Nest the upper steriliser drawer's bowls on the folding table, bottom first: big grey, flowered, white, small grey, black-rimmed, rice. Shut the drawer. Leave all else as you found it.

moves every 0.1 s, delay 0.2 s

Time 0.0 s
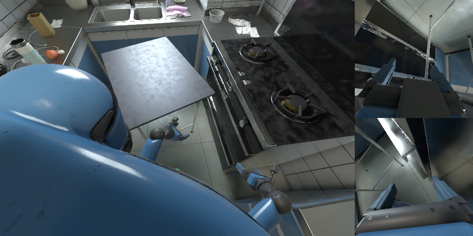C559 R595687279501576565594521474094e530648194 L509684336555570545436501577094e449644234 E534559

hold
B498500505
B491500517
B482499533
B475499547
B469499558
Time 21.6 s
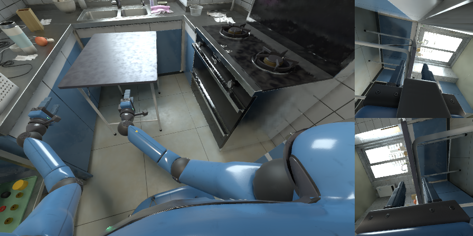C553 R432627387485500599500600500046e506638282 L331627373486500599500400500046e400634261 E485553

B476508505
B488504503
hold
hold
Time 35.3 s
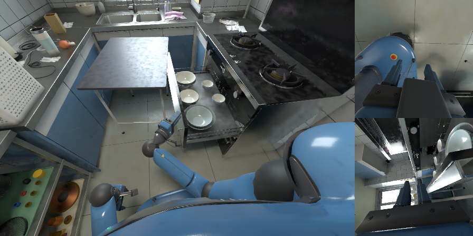C554 R503634355555500584500600500020e536653264 L434691263499600502500498600060e458644187 E485553

L500499498
hold
hold
hold
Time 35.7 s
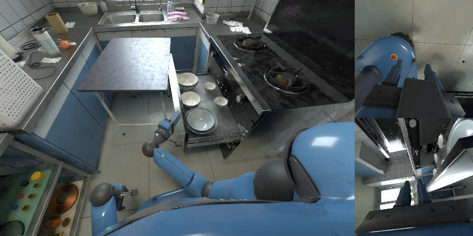C553 R503633355555500584500600500020e536653263 L434691263499600502500498600060e458644186 E485553

hold
hold
hold
R511506509494501504500
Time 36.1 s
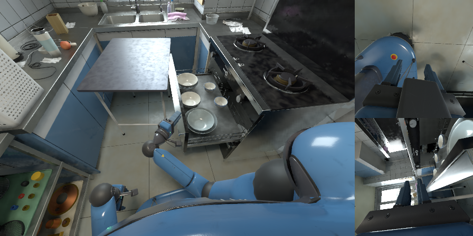C553 R503634355555500584500600500020e536653263 L434691263499600502500498600060e458644186 E485553

R523514520487501510500
R532518528482499516500
R536518530479496521500
R534513528480492523500
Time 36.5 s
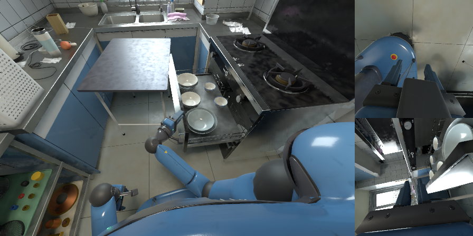C553 R510638361554517582490599487020e538653265 L434691263499600502500498600060e458644186 E485553

R528510525483489524500
R522520522484487522500
R517533520483486519500
R514543515482485519500
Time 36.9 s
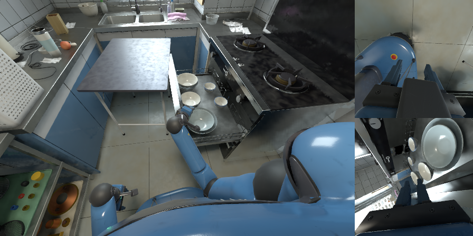C553 R524644373531555578462582457020e542653269 L434691263500600502500498600060e458644186 E485553

R513546510483484521500
R513545501488486522500
R513543493492489520500
R509544483496494512500
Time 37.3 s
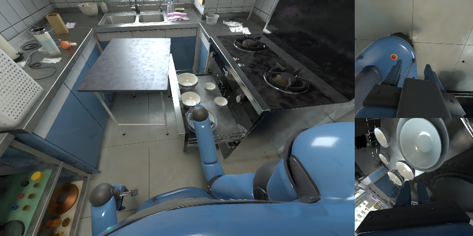C553 R531663379495577564454555430020e547653270 L434691263500600502500498600060e458644186 E485553

R505543475499498505500
R503536476
R502525482
R501513490
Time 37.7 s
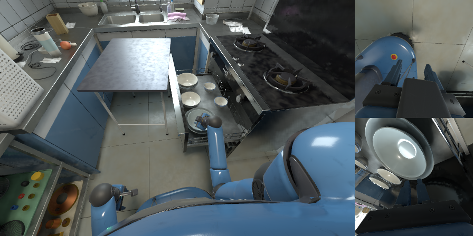C553 R534682371477578559452544424020e549654257 L434691263499600502500498600060e458644186 E485553

hold
hold
R500500500
R500502500
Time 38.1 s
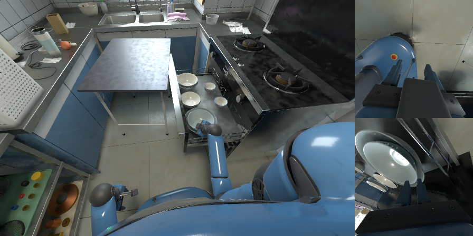C553 R535687367478578559452544424020e549654254 L434691263499600502500498600060e458644186 E485553

R498511503
R495519506499500499500
R496518507
R499513506
R501508505
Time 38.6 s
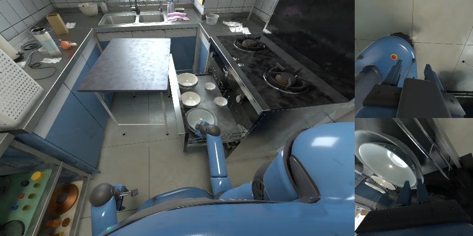C553 R533692369478578558452544424020e549654256 L434691263499600502500498600060e458644186 E485553

R502508507
R502507508
R503504507
R503505506
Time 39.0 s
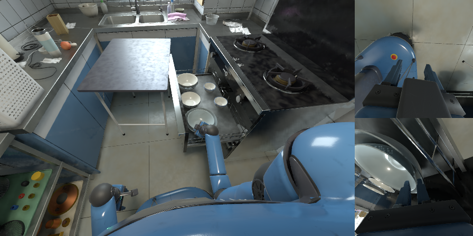C553 R534696372478578558452543423020e549654258 L434691263499600502500498600060e458644186 E485553

R502507507
R501509508
R500511507500500500492
R500508503
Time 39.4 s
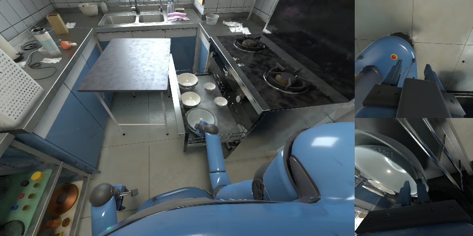C553 R535699375478578558452543424020e549654261 L434691263499600502500498600060e458644186 E485553

R499505499500500500481
hold
hold
hold
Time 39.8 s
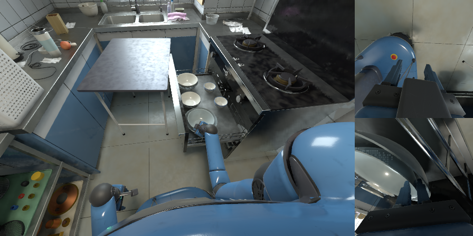C553 R534702376478578558452543423016e549654262 L434691263499600502500498600060e458644186 E485553

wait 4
R500499500
hold
hold
R500484500
R500469500501500500500
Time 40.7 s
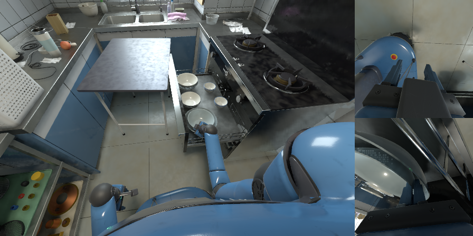C553 R534702376478578558453543423009e549654262 L434691263499600502500498600060e458644186 E485553

R500461500
R500454501
R500452500
R500453501
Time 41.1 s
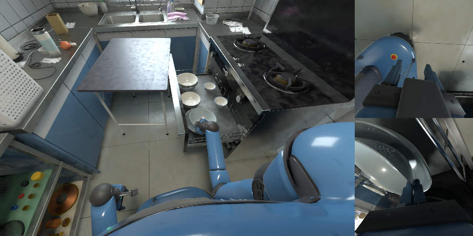C553 R534690375478579557452542423009e549654263 L434691263499600502500498600060e458644186 E485553

R500453501
R501450501503499499500
R500447502
R498445504502498500500
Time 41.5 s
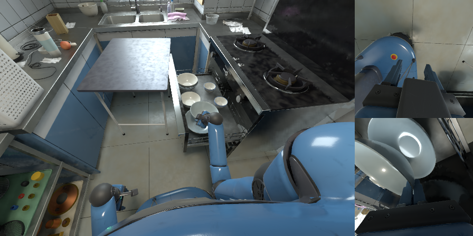C553 R534670375478579557452542423009e549653268 L434691263499600502500498600060e458644186 E485553

R494446508502497500500
R491447512
R486449517503498499500
R483451521502498499500
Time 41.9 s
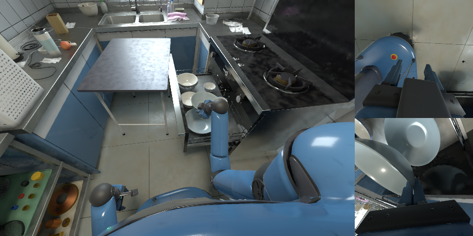C553 R533647377476579557454542422009e548650283 L434691263499600502500498600060e458644186 E485553

R479455525502498499500
R476459527503498499500
R475463529502498500500
R474464530502498500500
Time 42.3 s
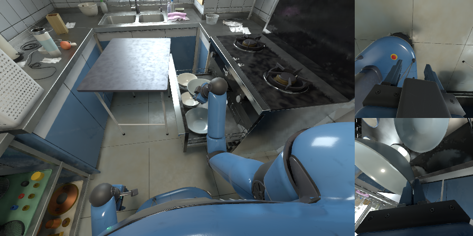C553 R524628387475579556456543421009e544640303 L434691263499600502500498600060e458644186 E485553

R471467530
R467470528503499499500
R461476525502498499500
R456484521502498500500
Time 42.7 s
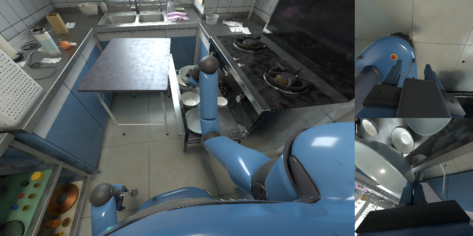C553 R512614400473579556458542420009e536627318 L434691263499600502500498600060e458644186 E485553

R451492515502498500500
R449499511502498499500
R448502509503498499500
R449503509502498500500
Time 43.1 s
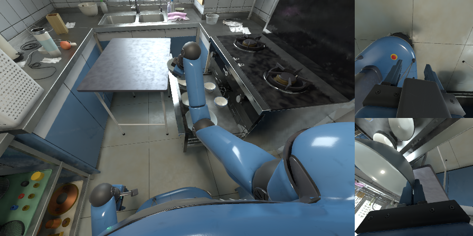C553 R492609409471579555461542418009e525618323 L434691263499600502500498600060e458644186 E485553

R449503509502498500500
R449504508502498500500
R449504508502498500500
R452503507502498500500
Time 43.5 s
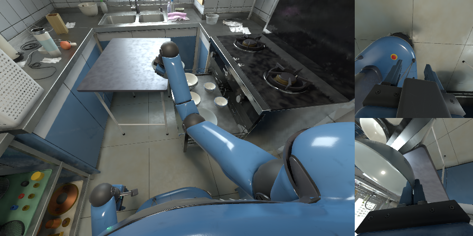C553 R469611414470579554463543417009e514611324 L434691263499600502500498600060e458644186 E485553

R462501506502498499500
R474500504
R487499502
hold
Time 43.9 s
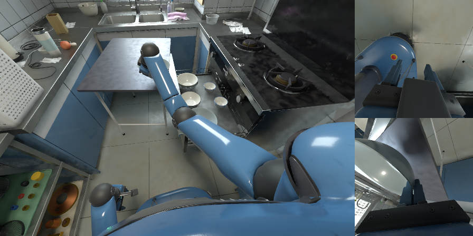C553 R451613417468579553466542416009e506601325 L434691263499600502500498600060e458644186 E485553

hold
R501498499503500500500
R500498499
hold
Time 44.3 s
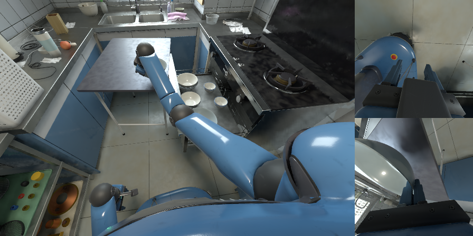C553 R448613417468578553466543416009e506602324 L434691263499600502500498600060e458644186 E485553

R500498500503500498500
R499504501504500496500
R498510501506499494500
R498514500505499493500
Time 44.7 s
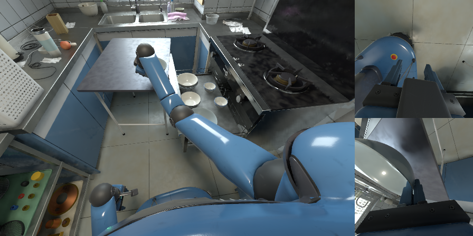C553 R448614417469578555466545417009e505602324 L434691263499600502500498600060e458644186 E485553

R499515500504500495500
R500515500
R501513500
R501507499
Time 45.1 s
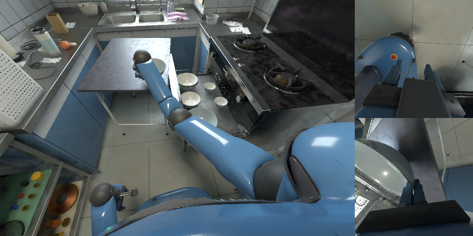C553 R448621418475577558470551419009e504605321 L434691263499600502500498600060e458644186 E485553

hold
hold
hold
R500497500502500499500
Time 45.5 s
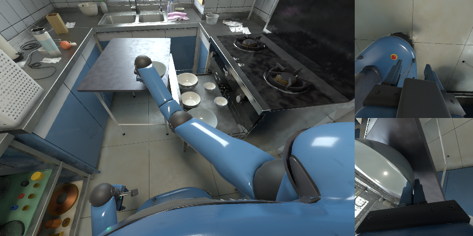C553 R448625418475577558470551419009e505606321 L434691263499600502500498600060e458644186 E485553

hold
R500498500501500500520
hold
hold
hold
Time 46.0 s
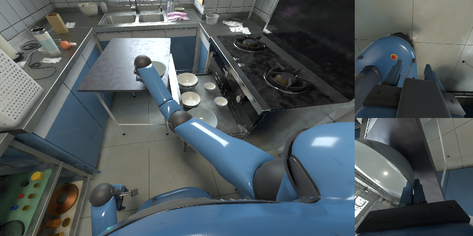C553 R447625418475577558470551419009e505606321 L434691263499600502500498600060e458644186 E485553

hold
hold
hold
hold
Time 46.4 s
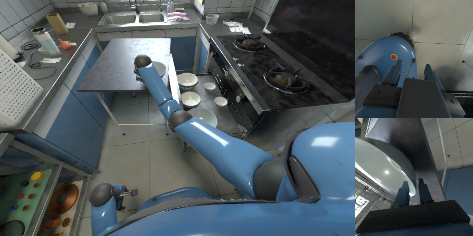C553 R448624418475577559470552420029e504606321 L434691263499600502500498600060e458644186 E485553

hold
hold
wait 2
R500501500
hold
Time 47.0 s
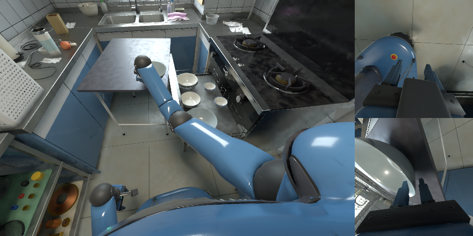C553 R448624418475577559470552420029e504606321 L434691263499600502500498600060e458644186 E485553

hold
hold
R500488492
R500477485
R502472481
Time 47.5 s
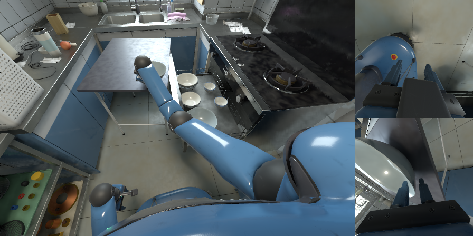C553 R448624418475577559470552420029e504607321 L434691263499600502500498600060e458644186 E485553

R506474481500499499500
R519487483500496497500
R532502485501492495500
R542515488501490493500
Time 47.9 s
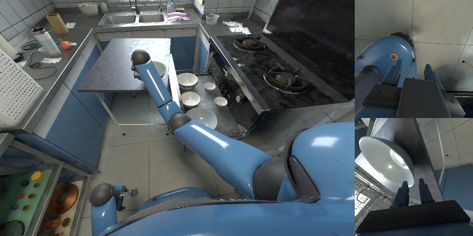C553 R449613410475577559472553420029e505610319 L434691263500600502500498600060e458644186 E485553

R547521491501489492500
R549524491501489492500
R549525491501489493500
R548525492501490494500
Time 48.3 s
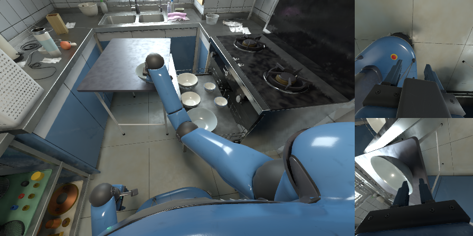C553 R468619404474578557490556418029e516623315 L434691263500600502500498600060e458644186 E485553

R548525492501491494500
R548525491501492494500
R548525491501493495500
R547525492501493495500
